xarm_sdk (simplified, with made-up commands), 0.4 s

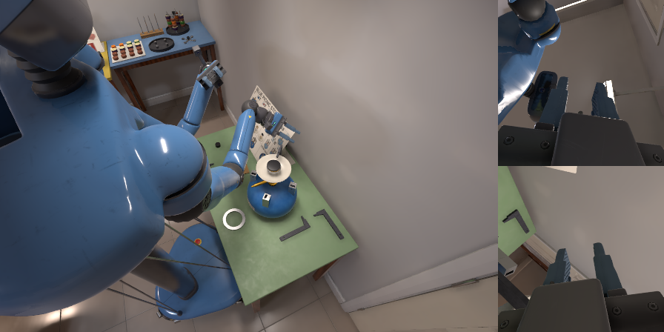R 631 -99 317, 39 -81 -44, 74 0 67, 33. L 385 70 639, -43 -79 44, 86 -22 45, 33. Base. Camera 32 -486 1046, 39 45 -80, 72 -69 -4
right.set_servo_cartesian([631.0, -99.1, 316.6, 123.6, 36.8, 47.6])
right.set_gripper_position(295)
left.set_servo_cartesian([384.9, 69.8, 639.1, 46.1, 51.0, -65.5])
left.set_gripper_position(302)
base.move(0.0, 0.0, 0.0)

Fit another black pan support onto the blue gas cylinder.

right.set_servo_cartesian([650.0, -167.0, 328.2, 125.8, 12.5, 35.2])
left.set_servo_cartesian([384.9, 69.7, 639.2, 46.1, 51.0, -65.5])
base.move(0.0, 0.1, 0.0)
